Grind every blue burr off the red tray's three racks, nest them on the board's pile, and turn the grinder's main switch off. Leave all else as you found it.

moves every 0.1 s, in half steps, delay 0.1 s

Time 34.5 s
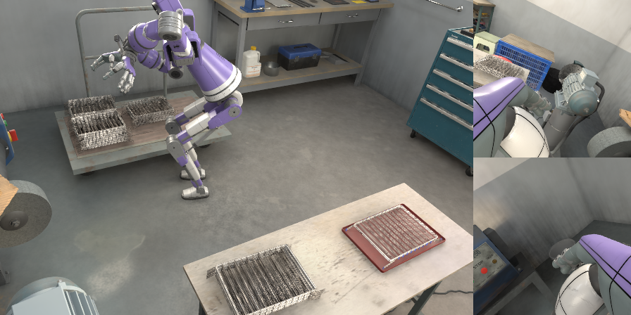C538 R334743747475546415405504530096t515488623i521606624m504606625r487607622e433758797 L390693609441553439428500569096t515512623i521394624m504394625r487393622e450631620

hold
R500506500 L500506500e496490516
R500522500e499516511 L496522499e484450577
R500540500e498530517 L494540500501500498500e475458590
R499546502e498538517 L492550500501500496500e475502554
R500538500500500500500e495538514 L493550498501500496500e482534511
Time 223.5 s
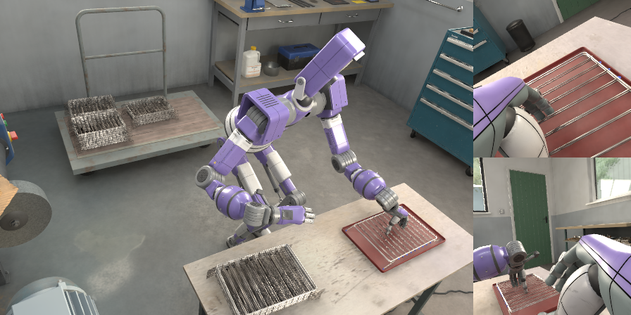C538 R589751492558561554582454464036t515521624i521572626m504572625r488573622e500751531 L708799526507599488412500452079t515500625i521407625m504406625r488405622e654758589

Lt500497500i500502500m500499500r500501500
Lt501489501i499504501m500499500
Lt501481500i499508500m500501499r500501500
Lt501480500i500510500m500504499r500501500
Li500511500m500505500r500502500
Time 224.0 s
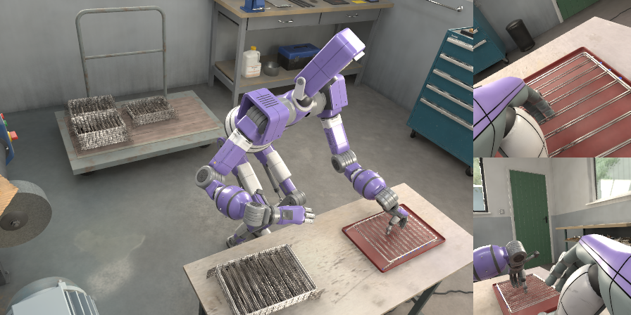C538 R589751492558561554582454464036t515521624i521572626m504572625r488573622e500751531 L707799526506599488412500452073t515498624i521411626m504410625r487410622e654758589

L501496502m500505500
L500492500
L502488499e510494499
L502484499e510494499
L500488500e506498498
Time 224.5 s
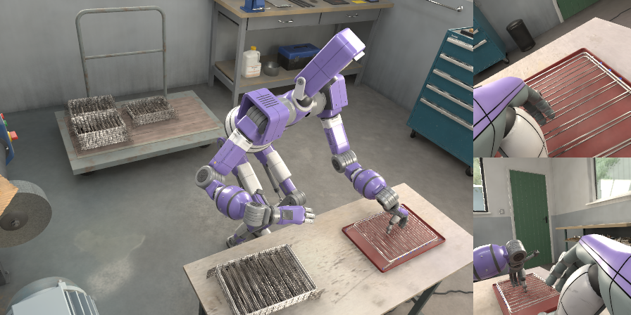C538 R589751492558561554582454464036t515521624i521572626m504572625r488573622e500751531 L707798526506599488412500452070t515496624i521411625m504411625r487411622e654758589

hold
Lt500483500i500512500m500501500r500502500
hold
hold
hold
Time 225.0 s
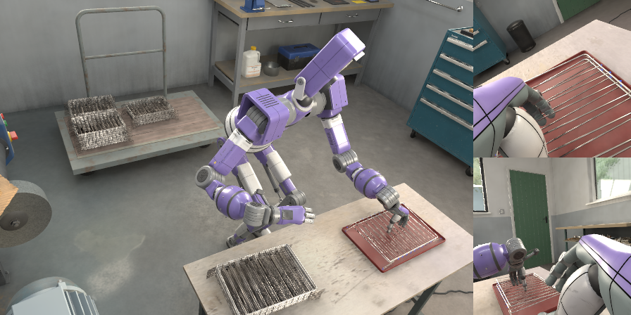C538 R589751492558561554582454464036t515521624i521572626m504572625r488573622e500751531 L707796526506599488412500452069t515496625i521410625m504413625r487412622e655758589

hold
hold
hold
hold
hold
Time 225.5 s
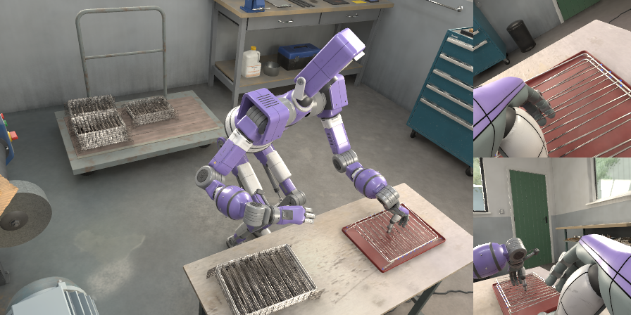C538 R589751492558561554582454464036t515521624i521572626m504572625r488573622e500751531 L707796526506599488412500452069t515495625i522410625m504413625r487412622e655758589

hold
hold
hold
L498496501506498490500t501479499i499515500m500503500r500503500
L496492499513496480500t502466495i499523498m500507499r500505500
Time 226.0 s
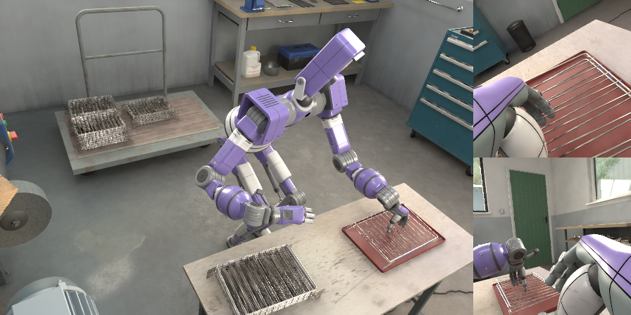C538 R589751492558561554582454464036t515521624i521572626m504572625r488573622e500751531 L707796526506599488412500452069t515495625i522410625m504413625r487412622e655758589

L493490496517496472500t502460493i499526497m500508499
L493490498512496470500t503458492i499529497m500510499r500506500
L494496500492498477500t503463491i499531495m500510498r500507500
L497502503467502486500t503466492r500508499
L501504504454506490500
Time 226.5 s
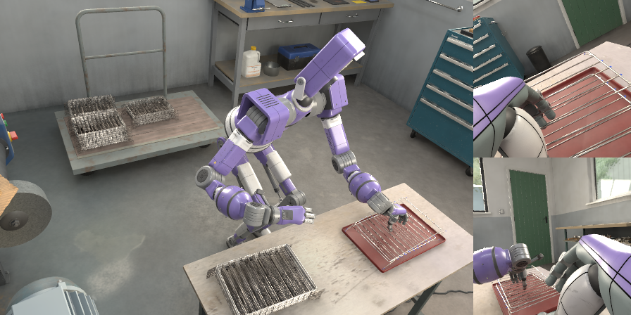C538 R589751492558561554582454464036t515521624i521572626m504572625r488573622e500751531 L707794525527596496416521450054t514486624i521413625m504420624r487415622e653758588

L501506504452508490500t503465492m500506500r501507500
L501506504452506490500e491524573
L501506504452506490500
L499506504451506488500
L499508504452506490500
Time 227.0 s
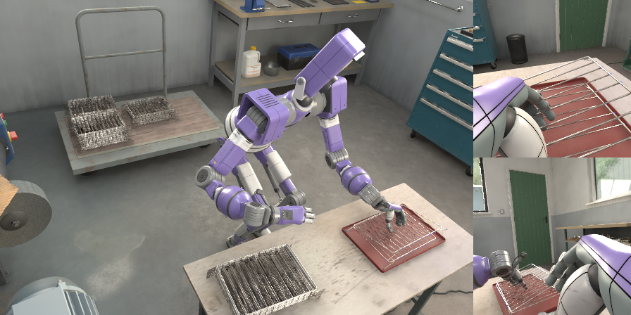C538 R589751492558561554582454464036t515521624i521572626m504572625r488573622e500751531 L707795525534583456415507449053t514487623i521415624m504422624r488418621e650765605

L502512506452506490500r499506500
L502514506454506492500
L501508504470504496500
L502502499t506463492m500501500r498503501e502500514
L504486499e510498506
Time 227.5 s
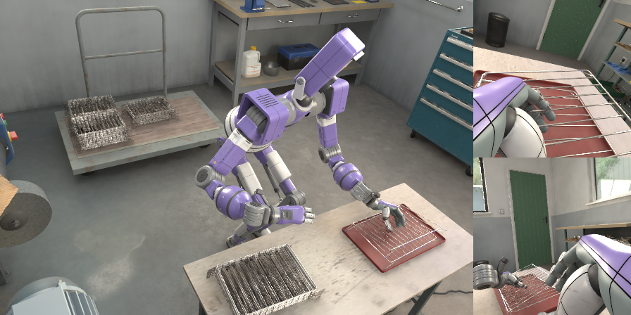C538 R589751492558561554581454464036t515521624i521572626m504572625r488573622e500751531 L707794525537559429412498452052t512488623i521416624m504426624r489422620e645768619

L500464500e510496506
L492436502e507496504
L481418505498500501500e505498503
L454422515502500499500e491504506
L428436524504500501500e476508511
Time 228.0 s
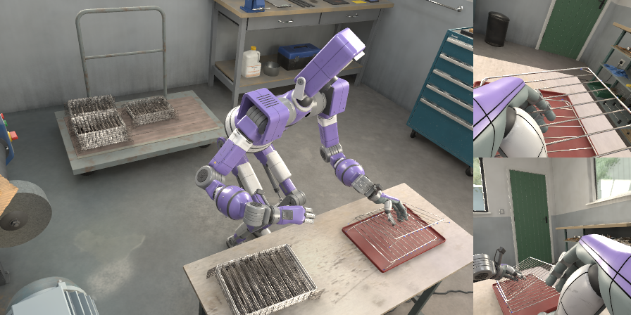C538 R589751492558561554582454464036t515521624i521572626m504572625r488573622e500751531 L706783525537558427412496452052t514487623i521416624m504425624r487422621e647767620

L411454531504498501500e462510514
L403466533506498498500e454512515
L399472532506498498500e450512514
L401472531506500500500e449510510
L408474529506500500500e452508507
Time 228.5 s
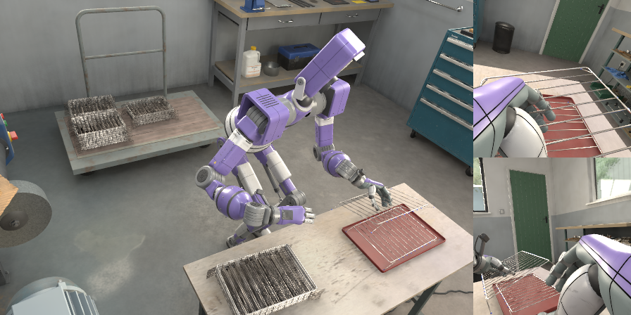C538 R589751492558561554582454464036t515521624i521572626m504572625r488573622e500751531 L683770533538561430413498451052t515487623i521416624m504425624r487422621e638770623

L418478527506498500500e457506503
L434482522506498498500
L452488515
L475496507
hold
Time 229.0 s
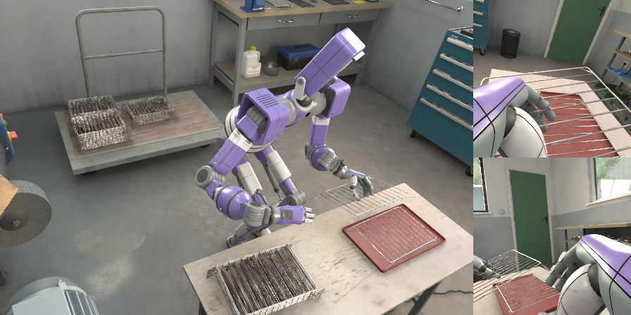C538 R589751492558561554582454464036t515521624i521572626m504572625r488573622e500751531 L665765539539564433413501450052t515487623i521416624m504425624r487422621e628771625

hold
hold
hold
hold
hold
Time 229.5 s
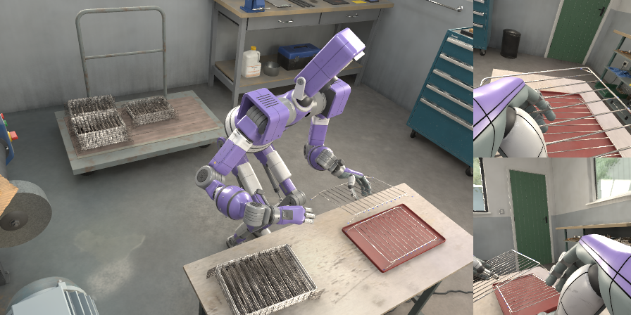C538 R589751492558561554582454464036t515521624i521572626m504572625r488573622e500751531 L663765540538564433413501450052t515487623i521416624m504425624r487422621e627771625

hold
hold
hold
hold
hold
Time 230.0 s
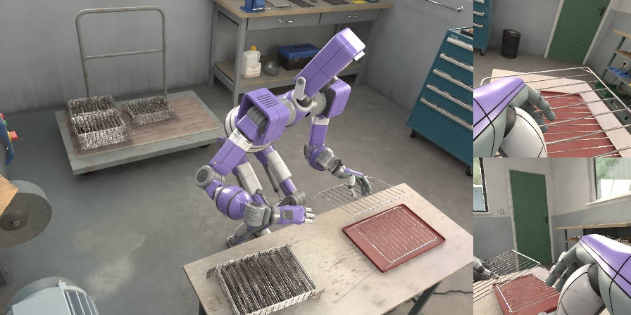C538 R589751492558561554582454464036t515521624i521572626m504572625r488573622e500751531 L664765540538564433413501450052t515487623i521416624m504425624r487422621e627771624

hold
hold
hold
hold
hold
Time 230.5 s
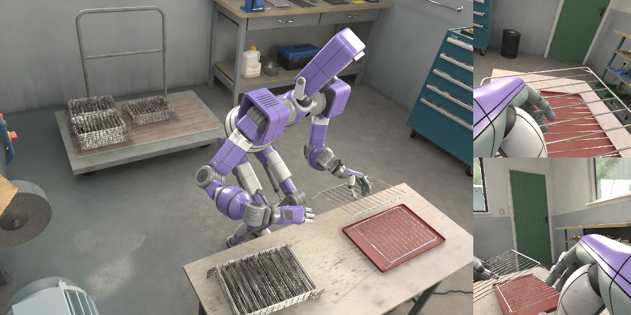C538 R589751492558561554582454464036t515521624i521572626m504572625r488573622e500751531 L664765540539564433413501450052t515487623i521416624m504425624r487422621e627771624

hold
hold
hold
hold
hold
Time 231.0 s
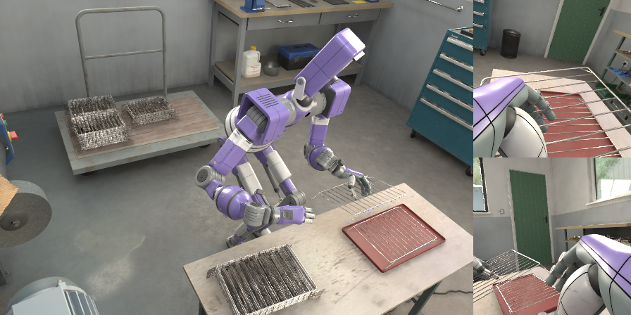C538 R589751492558561554582454464036t515521624i521572626m504572625r488573622e500751531 L664765540538564433413501450052t515487623i521416624m504425624r487422621e627771624

hold
hold
hold
hold
hold
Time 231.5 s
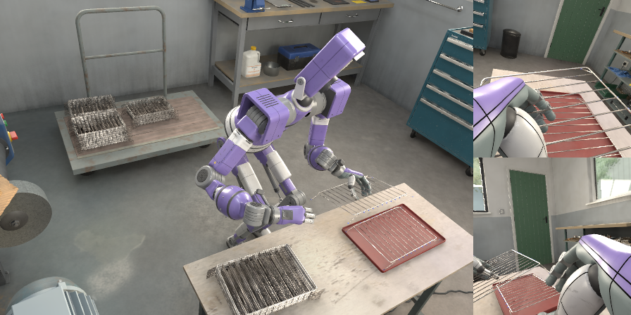C538 R589751492558561554582454464036t515521624i521572626m504572625r488573622e500751531 L664765540538564433413501450052t515487623i521416624m504425624r487422621e627771624

hold
hold
hold
Lm501502499r500504500
hold
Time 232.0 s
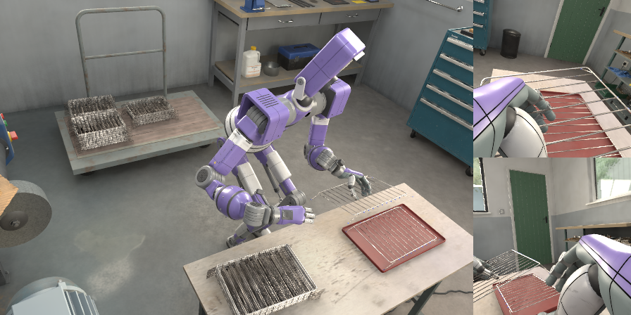C538 R589751492558561554582454464036t515521624i521572626m504572625r488573622e500751531 L664765540539564433413501450052t515487623i521416624m504425624r487422621e627771624

hold
hold
hold
hold
hold
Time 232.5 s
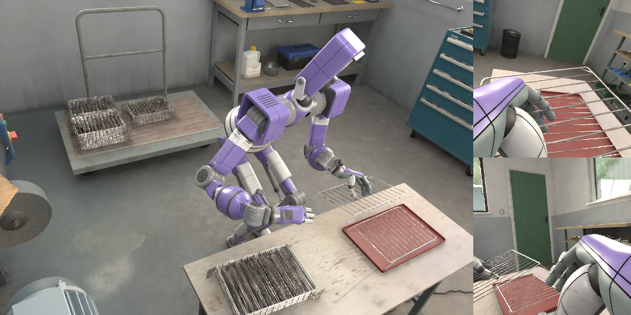C538 R589751492558561554582454464036t515521624i521572626m504572625r488573622e500751531 L664765540539564433413501450052t515487623i521416624m504426623r487422621e627771624

hold
hold
hold
hold
hold
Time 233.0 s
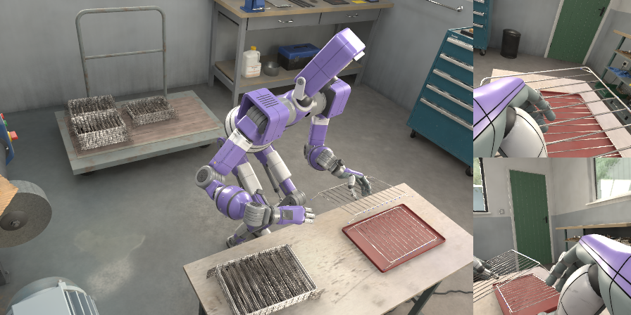C538 R589751492558561554582454464036t515521624i521572626m504572625r488573622e500751531 L664765540539564433413501450052t515487623i521416624m504426623r487422621e627771624

B500499498
B501498494
B502496488
B503494482
B504491475
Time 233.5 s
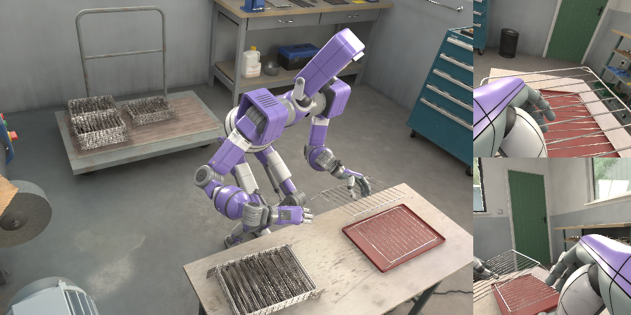C538 R587751491559561553581454463036t515521624i521572626m504572625r488573622e498751531 L662765537537564433412501452052t515487623i521416624m504426623r487422621e627771623

B505489468
B505487462
B506485456
B507483452
B508481446
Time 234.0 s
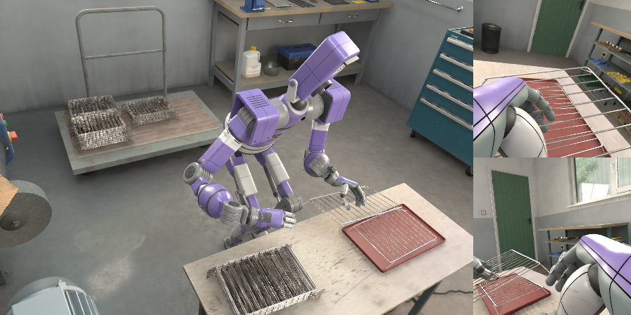C538 R570751484565561545576454454036t515521624i521572626m504572625r488573622e486751534 L649765521529564429407501463052t515487623i521416624m504426623r487422621e625771610

B508479440
B508478435
B509476431
B510475427
B510473423
